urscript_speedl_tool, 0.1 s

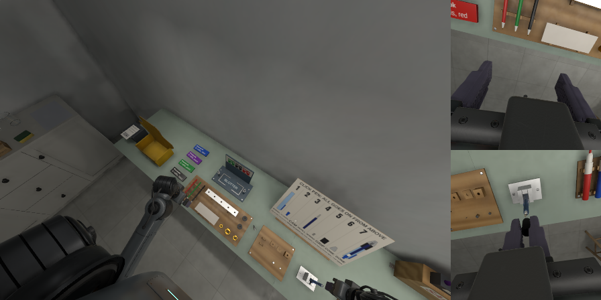R 408 765 -170, 0 100 0, 80 0 -60, 14. L -222 759 167, 0 100 0, 84 0 -55, 94. Base. Camera 970, 0 86 50, 100 0 0

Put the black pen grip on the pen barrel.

speedl(in_tool([-0.003, -0.004, 0.065, 0.00, 0.00, 0.00]), a=5) # right
rq_move(236) # right
speedl(in_tool([0.000, 0.000, 0.000, 0.00, 0.00, 0.00]), a=5) # left
rq_move(0) # left
set_base([0.000, 0.000, 0.00])
